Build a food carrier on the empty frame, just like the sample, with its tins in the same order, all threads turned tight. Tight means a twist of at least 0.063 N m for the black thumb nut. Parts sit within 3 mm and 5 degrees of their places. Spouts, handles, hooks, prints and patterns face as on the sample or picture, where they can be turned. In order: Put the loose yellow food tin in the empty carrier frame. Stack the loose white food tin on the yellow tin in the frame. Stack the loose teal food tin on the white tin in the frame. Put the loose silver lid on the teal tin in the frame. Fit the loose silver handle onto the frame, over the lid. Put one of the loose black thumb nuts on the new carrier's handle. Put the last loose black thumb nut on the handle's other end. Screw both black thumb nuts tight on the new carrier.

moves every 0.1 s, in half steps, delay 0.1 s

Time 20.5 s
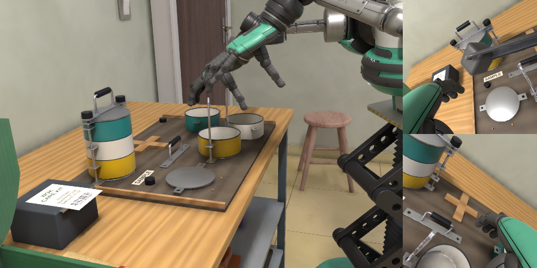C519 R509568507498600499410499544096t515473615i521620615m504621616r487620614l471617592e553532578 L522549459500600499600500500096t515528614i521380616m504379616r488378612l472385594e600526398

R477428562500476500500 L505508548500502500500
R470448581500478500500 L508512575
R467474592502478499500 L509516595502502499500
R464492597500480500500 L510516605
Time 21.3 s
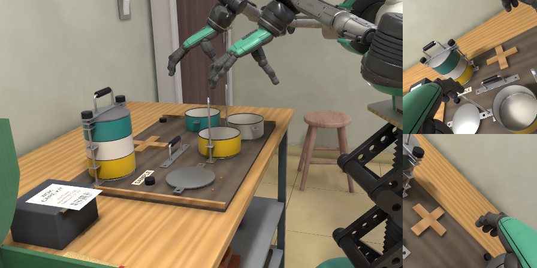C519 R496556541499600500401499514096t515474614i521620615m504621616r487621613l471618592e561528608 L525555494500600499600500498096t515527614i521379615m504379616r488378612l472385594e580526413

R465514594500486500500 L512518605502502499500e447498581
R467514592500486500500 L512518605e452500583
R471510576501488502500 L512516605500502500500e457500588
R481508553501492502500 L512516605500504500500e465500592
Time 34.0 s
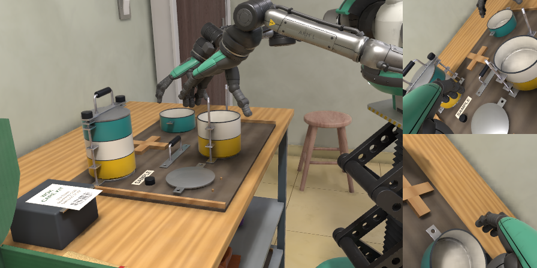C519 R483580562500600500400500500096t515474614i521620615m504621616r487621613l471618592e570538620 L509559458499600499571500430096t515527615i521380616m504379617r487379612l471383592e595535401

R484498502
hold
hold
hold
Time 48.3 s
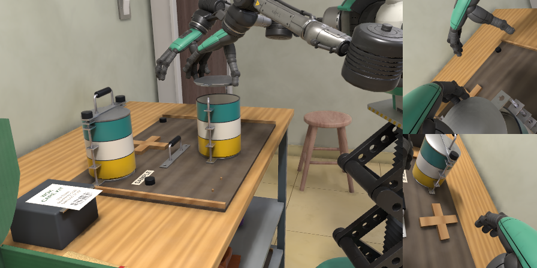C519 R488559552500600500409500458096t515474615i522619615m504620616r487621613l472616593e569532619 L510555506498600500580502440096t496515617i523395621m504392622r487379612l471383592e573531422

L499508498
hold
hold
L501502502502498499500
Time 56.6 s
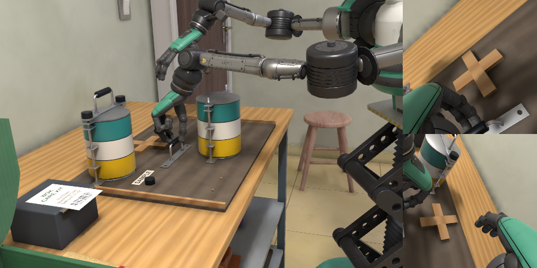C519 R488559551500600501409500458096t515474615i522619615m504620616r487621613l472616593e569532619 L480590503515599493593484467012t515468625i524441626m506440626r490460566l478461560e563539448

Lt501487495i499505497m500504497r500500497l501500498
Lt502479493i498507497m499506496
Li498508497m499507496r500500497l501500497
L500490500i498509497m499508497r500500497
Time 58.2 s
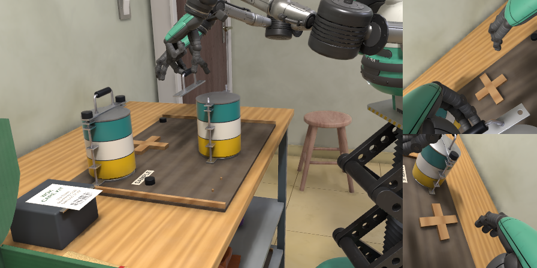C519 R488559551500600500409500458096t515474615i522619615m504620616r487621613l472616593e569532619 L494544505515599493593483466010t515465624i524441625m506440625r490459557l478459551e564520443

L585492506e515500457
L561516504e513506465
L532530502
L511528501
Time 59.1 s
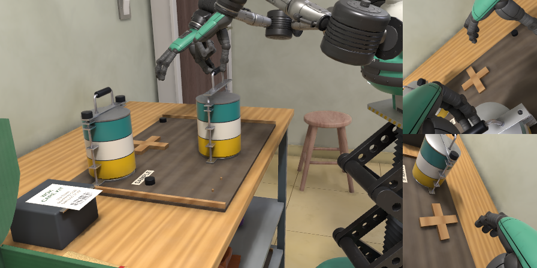C519 R488559551500600501409500458096t515474615i522619615m504620616r487621613l472616593e569532619 L509546506516598493592483466010t515465624i524441625m506440625r490458556l478459551e568521433

hold
L500500500
hold
L500500500
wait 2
L501500502499498502500
L501502502499498504500
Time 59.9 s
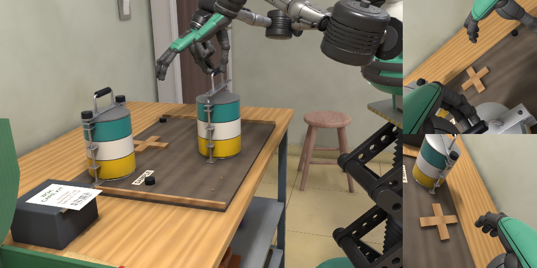C519 R488559551500600501409500458096t515474615i522619615m504620616r487621613l472616593e569532619 L509546506516598493592483466010t515465624i524441625m506440625r490458556l478459551e568521433

L502506501497496505500
L502510501497496505500
L501512502
L500514500
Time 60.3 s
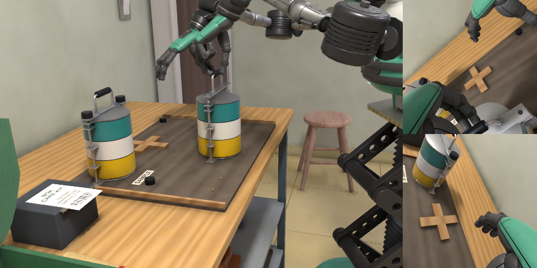C519 R488559551500600501409500458096t515474615i522619615m504620616r487621613l472616593e569532619 L509548507512599492594486468010t515465624i524441625m506440625r490458556l478459551e568521433

L502514499
L502512499
L500506500
hold
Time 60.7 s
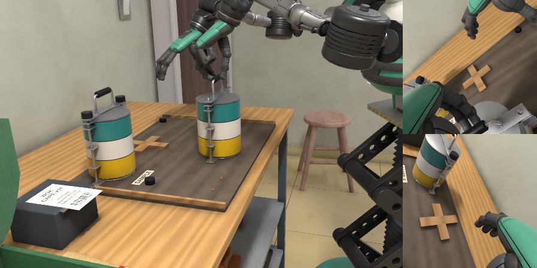C519 R488559551500600501409500458096t515474615i522619615m504620616r487621613l472616593e569532619 L509551507512599492594485468010t515465624i524441625m506440625r490458556l478459551e568523432

hold
Lt501491498i499505499m500505498r500499500
L500498500t500499500i500500501m500501500r500500499
Lt500501500i500499500m500499500r500501500
L502496499t500501500i500498500m500498500r500501500
L502484499t500501499i500498499m500498499
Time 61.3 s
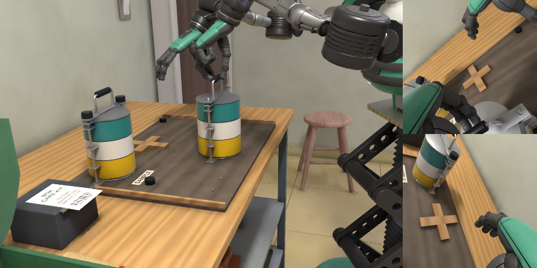C519 R488559551500600501409500458096t515474615i522619615m504620616r487621613l472616593e569532619 L509551507513599492594485468013t515467625i524440626m506440626r490458556l478459551e568523432

L499466498t500502500i500497500m500497500r500499500
L491444490501496502500t500508500i500492500m500492500r500501502l501502502
L480436480501492502500t500512500i500488500m500488500r500501506l501502505
L462470460501486504500r500501505l500501504
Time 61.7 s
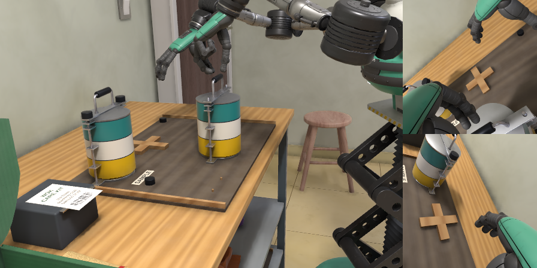C519 R488559551500600501409500458096t515474615i522619615m504620616r487621613l472616593e569532619 L508544506512599492594486469019t515470624i524436625m506435625r490458556l478459551e568520433

L445520442502482506500l500501506
L437550434502480506500i500498500r500500502e508520475
L439558436502480506500r500500502l501500504e508522477
L442560439502480506500r500500502e509524479
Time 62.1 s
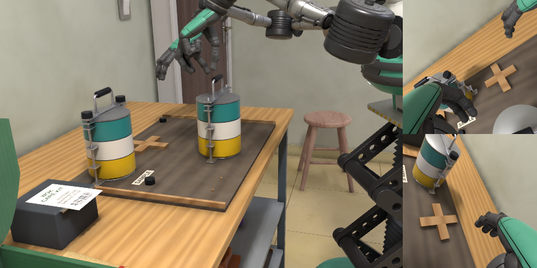C519 R488559551500600501409500458096t515474615i522619615m504620616r487621613l472616593e569532619 L498545495510599494598489481039t515480624i524426625m506426625r490460562l478461558e569521431

L443558441502480508500r500500502
L443560441502478508500r500500502
L442558439502478508500r500500502
L442560439502480506500
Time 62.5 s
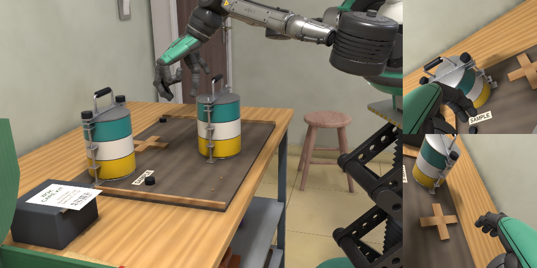C519 R488559551500600500409500458096t515474615i522619615m504620616r487621613l472616593e569532619 L485557482506600497600494496039t515480624i524426625m506426625r490460564l479461560e570526428

L443562441502480506500
L444564445502480506500
L449568448502482506500
L460576461500488506500
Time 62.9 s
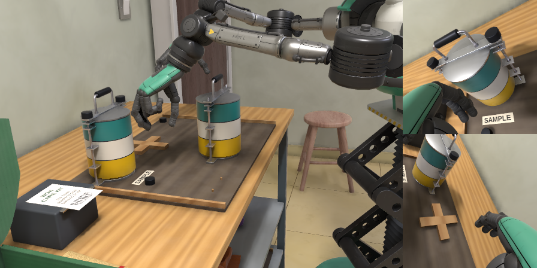C519 R488559551500600501409500458096t515474615i522619615m504620616r487621613l472616593e569532619 L473570469503600499599497511039t515480624i524426625m506426625r490460566l479461560e569532429

L474580474499492504500e498528509
L489566489501496504500e499522504
L495542497501498502500
L500518500
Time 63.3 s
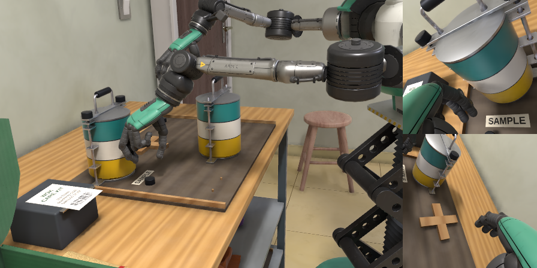C519 R488559551500600501409500458096t515474615i522619615m504620616r487621613l472616593e569533619 L467586463500600500599500517039t515480624i524426625m506426625r490460566l479461560e568538431

hold
hold
hold
hold
L500498500
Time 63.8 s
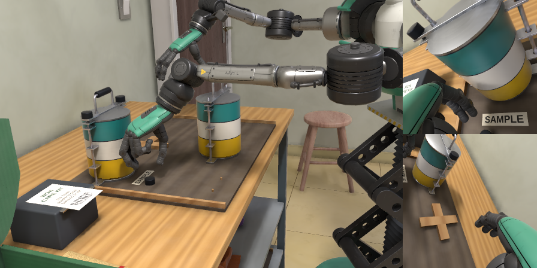C519 R488559551500600501409500458096t515474615i522619615m504620616r487621613l472616593e569532619 L466589463500600500598500518039t515480624i524426625m506426625r490460566l479461560e568539432

L500496500
hold
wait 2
L502510499
L502524499
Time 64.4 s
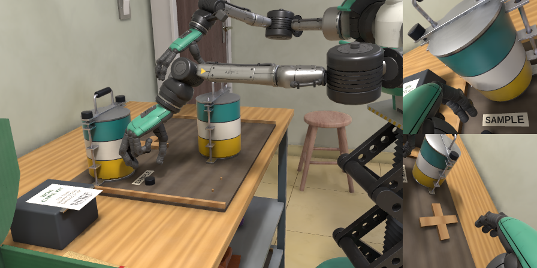C519 R488559551500600501409500458096t515474615i522619615m504620616r487621613l472616593e569532619 L466588463500600500598500517039t515480624i524426625m506426625r490460566l479461560e568539432

L502538499
L500542500
L502538499
L500524500
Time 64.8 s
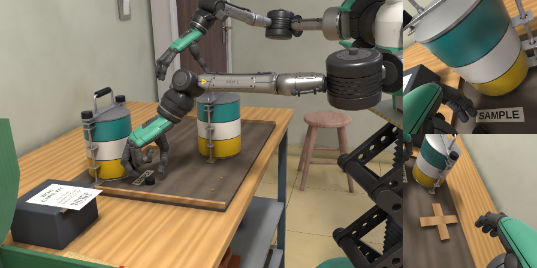C519 R488559551500600501409500458096t515474615i522619615m504620616r487621613l472616593e569532619 L467595463500600500598500517039t515480624i524426625m506426625r490460566l479461560e569542432

L500512500
hold
hold
Lt500498500i500502500m500502500
Lt500495500i500505500m500504500
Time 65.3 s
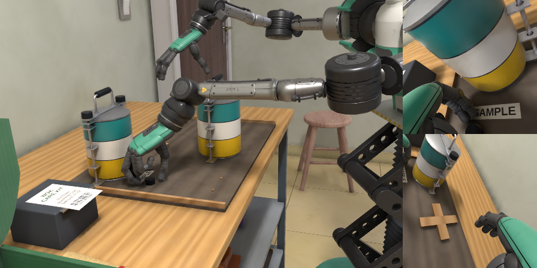C519 R488559551500600501409500458096t515474615i522619615m504620616r487621613l472616593e569532619 L466599463500600500598500518039t515480624i524426625m506426625r490460566l479461560e569543433

Lm500504500
Lt500496500i500505500m500504500
Lt500497500i500505500m500504500
Lt500497500i500505500m500504500
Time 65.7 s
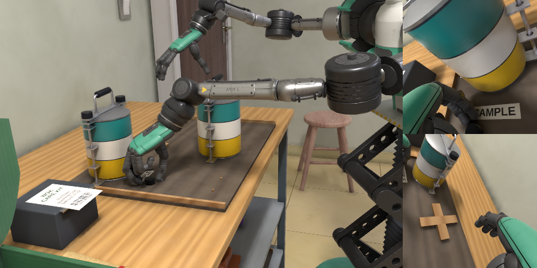C519 R488559551500600501409500458096t515474615i522619615m504620616r487621613l472616593e569532619 L466599463500600500598500517029t515475624i524431625m506431625r490460566l479461560e569543433

Lt500497500i500505500m500504500
Lt500497500i500505500m500504500
Lt500496500i500505500m500504500
Lt500496500i500505500m500504500
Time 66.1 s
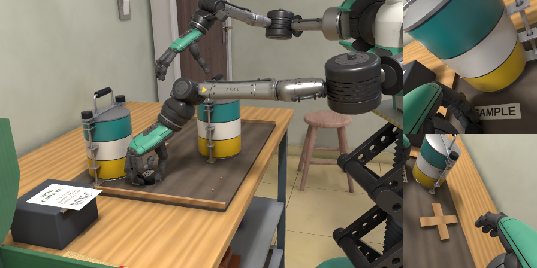C519 R488559551500600501409500458096t515474615i522619615m504620616r487621613l472616593e569532619 L466599463500600500598500517021t515472624i524437626m506435625r490460566l479461560e569543433

Lt500501500i500506500m500499500
Lt500497499i499502499m500501499
Lt501491497i499504498m500504498r500500499l500500498
Lt502484496i498505498m500507498r500500497
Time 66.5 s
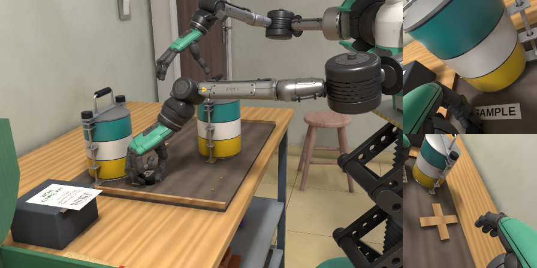C519 R488559551500600501409500458096t515474615i522619615m504620616r487621613l472616593e569532619 L466599463500600500598500517019t515472624i524440626m506436625r490460566l479461560e569543433

L502498499t501488497i499505498m500505498l501500497
L502486499m500504499r500500497
L502468501m500505498r500500497l501499498
L508440506500504500500l501500498
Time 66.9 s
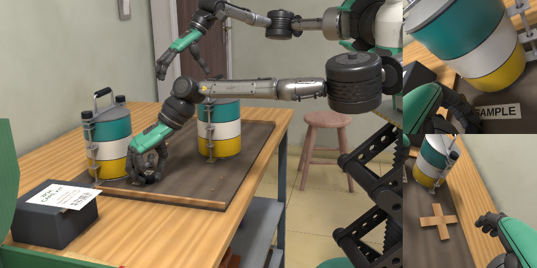C519 R488559551500600501409500458096t515474615i522619615m504620616r487621613l472616593e569532619 L467597463500600500598500517017t515470624i524439625m506437625r490460562l479461556e569543432

L518420512500508500500r500500497l500500498e506464476
L531412523500512500500t501489497l500500498
L546416533500512500500t501488497i499506498m499506498r500499497l500500498
L557424541500512500500t501486496i499507498m499507497l500499498
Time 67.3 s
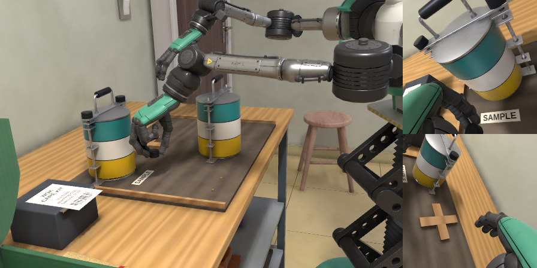C519 R488559551500600500409500458096t515474615i522619615m504620616r487621613l472616593e569532619 L472581467499600500599501511017t515470624i524439625m507437625r490460559l479460554e570537428

L564430545499510498500r500499498l500499498
L567432548501510498500r500499498
L567434548501510498500l500499499e510472483
L567434548499512498500e506470490
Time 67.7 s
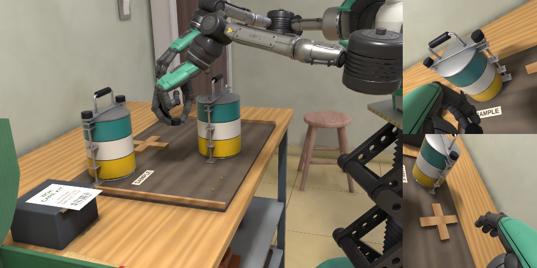C519 R488559551500600500409500458096t515474615i522619615m504620616r487621613l472616593e569532619 L485566477499600500600501504016t515470624i524440625m506437625r490459557l478459552e573532422

L565434549499512498500i498507498r499498499l500499499e506472492
L562436547500510500500
L559446542500510500500
L541476528501508498500
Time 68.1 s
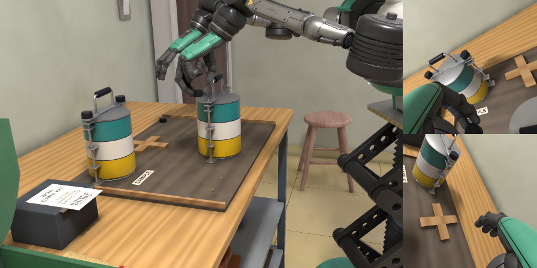C519 R488559551500600501409500458096t515474615i522619615m504620616r487621613l472616593e569532619 L499553487499600499600501496017t515470624i524440625m506437625r490457556l478458551e574526420

L521504515501506498500
L506514507
hold
L500500500
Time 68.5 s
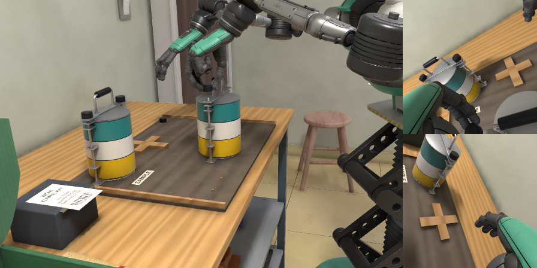C519 R488559551500600501409500458096t515474615i522619615m504620616r487621613l472616593e569532619 L503553490500600500600500492017t515470624i524440625m506437625r490457556l478458551e575526420

hold
hold
L501508498
L501516498
L500520500
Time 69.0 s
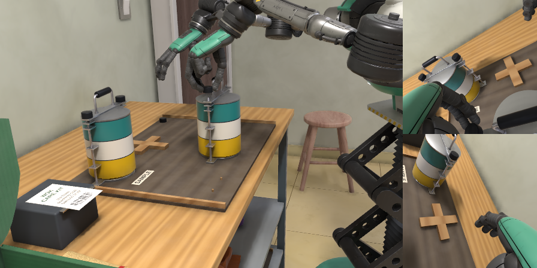C519 R488559551500600501409500458096t515474615i522619615m504620616r487621613l472616593e569532619 L503554489500600500600500492017t515470624i524440625m506437625r490457556l478458551e575526419

L500516500
L502514499
L502510499500508500500
L502506499500546500500
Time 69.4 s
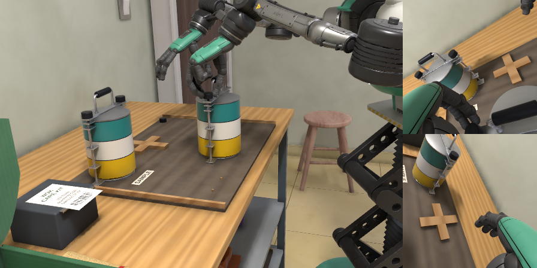C519 R488559551500600500409500458096t515474615i522619615m504620616r487621613l472616593e569532619 L503557489500600500600500492016t515470624i524439625m506438624r490457556l478458551e575528419

L502506499499588498500e520514474
L504504499500608500500
L502504499500610500500
L502502499502580501500
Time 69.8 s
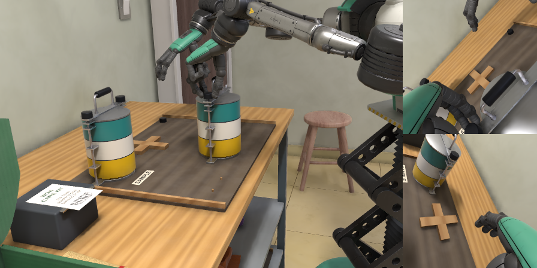C519 R488559551500600501409500458096t515474615i522619615m504620616r487621613l472616593e569533619 L503557489499600499577500436016t515470624i524440625m506438624r490457556l478458551e578530415

L500500500502538499500
L500500500
hold
hold
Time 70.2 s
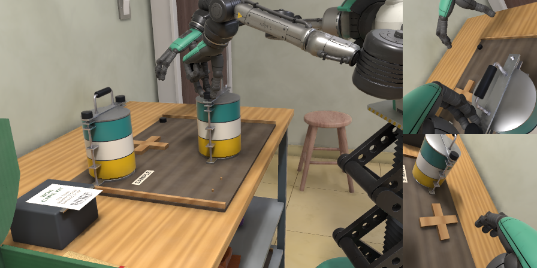C519 R488559551500600501409500458096t515474615i522619615m504620616r487621613l472616593e569533619 L503557489499600499557500418016t515470624i524440625m506438624r490457556l478458551e577533417

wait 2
Ri500499501
Rt500503503i501496504m501498502r500489504l500497502
Rt502508505i501491507m502493505r500449500l501475512
Rt501512507i502485509m502488508r501428477l505438504
Rt500511506i501490506m502489507r502437453l507428473
Rr502469458l506451457
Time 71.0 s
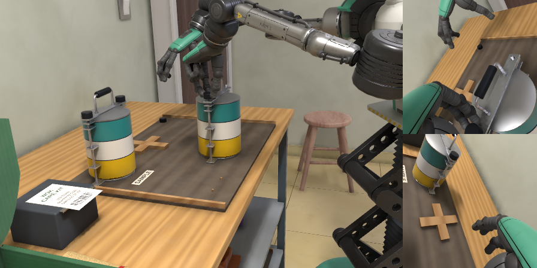C519 R488559551500600501409500458096t516481620i523611622m505614621r488571613l473587606e569533619 L503557489500600499557500418016t515470624i524440625m506438624r490457556l478458551e577533417

Rr501492478l502484465
Rr501499491l500500485
Rm500499500r500500495l500501495
Rr500501497l500501497
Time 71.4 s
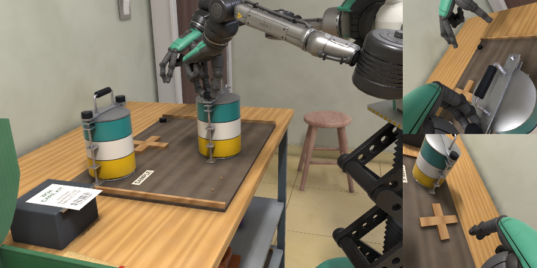C519 R488559551500600501409500458096t515488623i523605625m507607625r490540570l478539563e569533619 L503557489500600499557500418016t515470624i524440625m506438624r490457556l478458551e577533417

R499500502t500507501i500497501m500497500r500500498l501500498 Lt500489497i499506498m500504499
R494506510t500513501i500491501m500491500 Lt500496499i500502499m500501499
R487518520t500515501i500488500m500488500 L500500500500502500500t500501500i500499500m500499500
R473534538t500513500i500490499m500488500 L500500500500504500500t500501500i500499500m500499500
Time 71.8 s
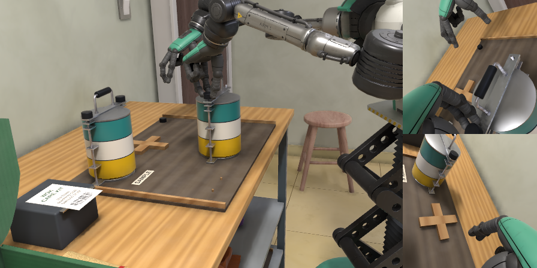C519 R487560552500600501409500458092t515495624i523601626m506603625r490540566l479539560e569533619 L503557489500600499557500418017t515470624i524439625m506437624r490457556l478458551e577533417

R461546556t500513500i501491499m500488500 L500498500t500502500i500498500m500498500
R456554566t500514500i501489500m500488500 L500484500t500502500i500498500m500498500
R454558568t500509500i500487500m500488500e502512501 L501468498500498500500t500506500i500492500m500494500r500501501l500501501
R452558569t500505500i500488500m500488500 L504452476500486500500t500508500i500489500m500491501r500501502
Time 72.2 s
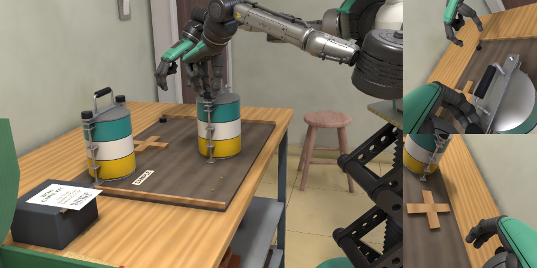C519 R480569562500600500409501458060t515512624i524586625m506587625r490540566l479539560e570536620 L503556489500600499556500417022t515473624i524437625m506435624r490457556l478458551e576532417

R452556569t500503500i500495500m500495500 L509446450500474500500r500502506l501502505
R457556563i500496500m500495500 L512464422500470500500r500501504l501501503e541480454
R461554556t500503500m500497500 L514490405500470500500r500502507l501501506
R474546536 L514502399500472500500m501499500r500501505
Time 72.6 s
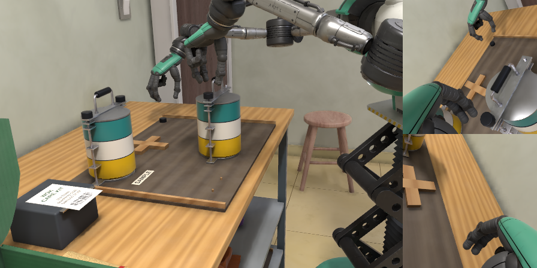C519 R469581577501600500409501458044t515518624i524576625m506577625r490540566l479539560e569539618 L505547480499600500568500426039t515480624i524427625m506426625r490459560l478460554e581528412

R489534513t500501500 L514506405500474500500l501501504
R499518502t500503500i500498500m500498500 L511502427498482501500r500500502l500500502
Rt499500500i500500501m500499500 L508502454498488499500l500500501
Ri500501500m500501500 L505500480
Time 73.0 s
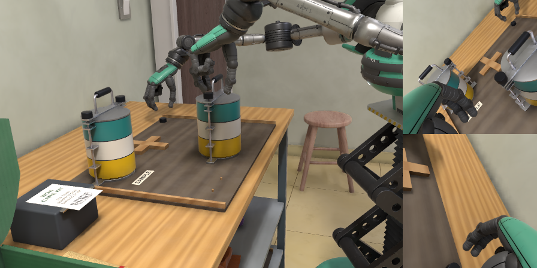C519 R466588581501600500409501458039t515519624i524574625m506574625r490540566l479539560e567542615 L508548460499600500580501440040t515481624i524426625m507426625r490460565l479461559e592529402

Rt500499500i500501500m500501500 L500500494
R500500500 L500500500500500500500
hold
R500502500
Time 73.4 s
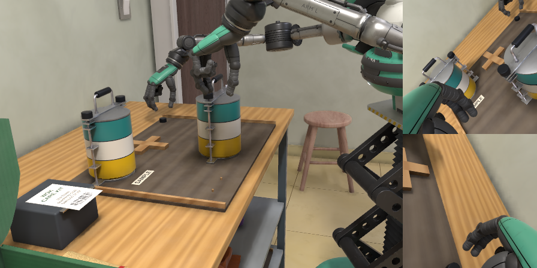C519 R465588581500600500409500458040t515519624i524574625m506574625r490540566l479539560e568542616 L508548458500600499581500442040t515481624i524426625m507426625r490460566l478461559e594529401

R500510500
R500522500
R498538501
R498544501
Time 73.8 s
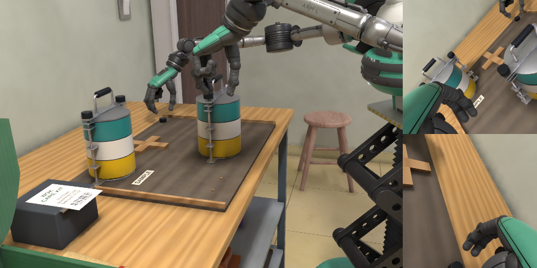C519 R465592581500600500409500458040t515519624i524574625m506574625r490540566l479539560e567543615 L508548458500600499581500442040t515481624i524426625m507426625r490460566l478461559e594529401

R500538500
R500524500
R500512500
hold
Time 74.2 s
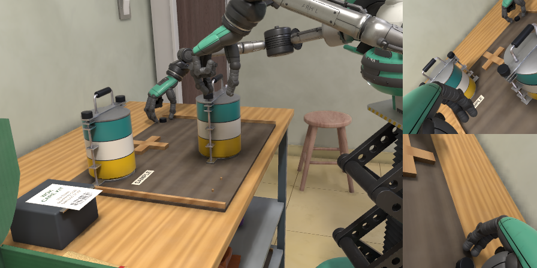C519 R465599581500600500409500458040t515519624i524574625m506574625r490540566l479539560e567546614 L508548458500600499581500442040t515481624i524426625m507426625r490460566l478461559e594529401

hold
Rt500503500i500497500m500497500
Rt500505500i500495500m500495500
Ri500495500m500495500
Rt500505500i500495500m500495500
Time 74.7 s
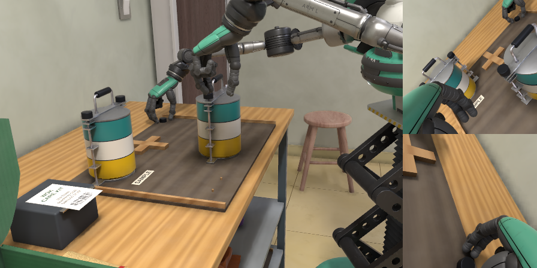C519 R465599581500600500409500458034t515522624i524571625m506571625r490540566l479539560e567546614 L508548458500600499581500442040t515481624i524426625m507426625r490460566l478461559e594529401

Rt500504500i500495500m500495500
Rt500504500i500495500m500495500
Rt500505500i500495500m500495500
Rt500505500i500495500m500495500
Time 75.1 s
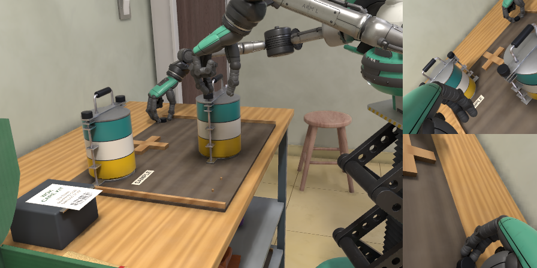C519 R465599581500600500409500458024t515526625i524565625m506565625r490540566l479539560e567546614 L508548458500600499581500442040t515481624i524426625m507426625r490460566l478461559e594529401

Rt500505500i500495500m500495500
Rt500501500i500495500m500500499
Ri500494500
Rt500508498i499498499m500496499l500500499
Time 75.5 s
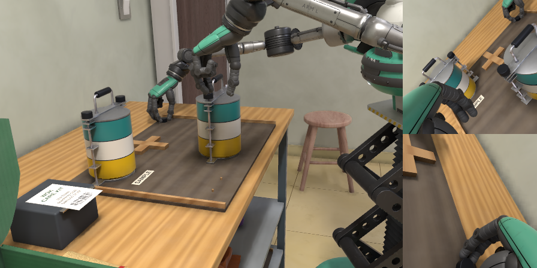C519 R465599581500600500409500458019t515527625i524560626m506563625r490540566l479539560e567546614 L508548458500600499581500442040t515481624i524426625m507426625r490460566l478461559e594529401

Rt501515496i499496498m500493498r500500497l500500497
Rt502518495i499495497m500492498
R500498500t501514496i499495498m499494498r500500497
R500484500501502502500t501513497r500500497l501501498
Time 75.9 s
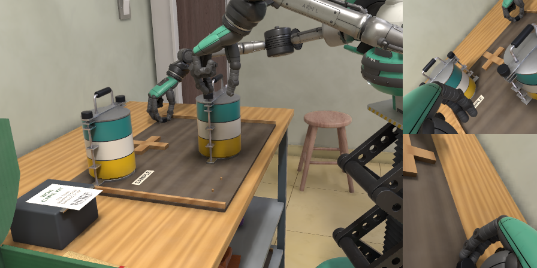C519 R465599581500600500409500458016t515529624i524559625m507562625r490540564l479539557e567546614 L508548458500600499581500442040t515481624i524426625m507426625r490460566l478461559e594529401

R505468495t501512497l501501498
R520452476500504500500m500493497r500500497l501501498
R539442452500506500500r500500497l500500498e516474529
R551440437500508500500t501513497m500492497l500500498e518472530
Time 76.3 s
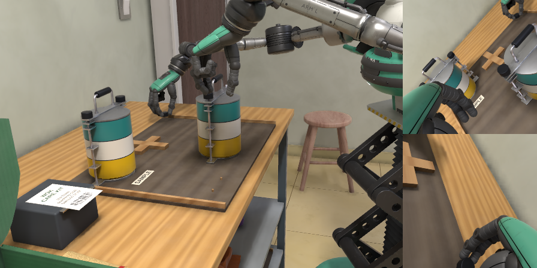C519 R468592578500600500408500460016t515529625i524560625m506562626r490540561l479540555e569545616 L508548458500600499581500442040t515481624i524426625m507426625r490460566l478461559e594529401

R558444431499508498500t501515496i499494498r500501497l500500498
R561448428499508498500t501516495i499493498m500491496l500501498
R559448428499508498500t501517495l500501498
R559448428499508498500r500501499
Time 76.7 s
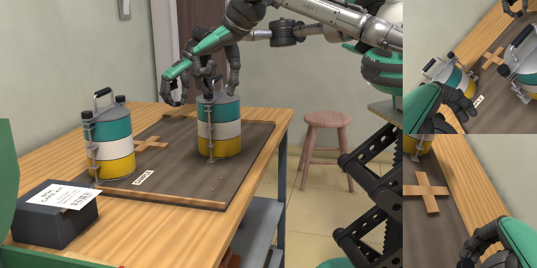C519 R481580563499600501406500466016t515530625i524560625m506562625r490541557l478541552e572540621 L508548458500600499581500442040t515481624i524426625m507426625r490460566l478461559e594529401

R559446428500508500500
R559446428500508500500
R559448428499508498500m499490496r499501499e483478484
R559446428499508498500
